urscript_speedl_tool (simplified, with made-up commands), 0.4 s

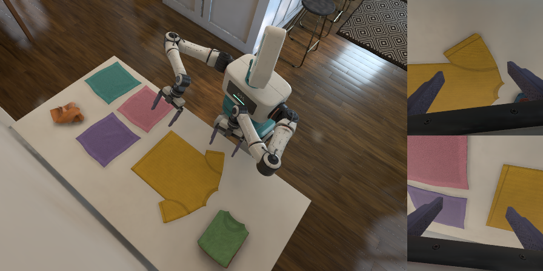R -131 1183 750, -44 85 -30, 73 14 -67, 128. L 210 1222 583, -21 91 -36, 86 0 -51, 128. Base. Camera 2128, 8 88 47, 100 -9 0

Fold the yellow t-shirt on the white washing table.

right: speedl(in_tool([0.053, 0.142, 0.041, -0.30, -0.14, 0.03]), a=5)
right: rq_move(0)
left: speedl(in_tool([0.000, 0.000, 0.000, 0.00, 0.00, 0.00]), a=5)
left: rq_move(0)
set_base([0.000, 0.000, 0.000])
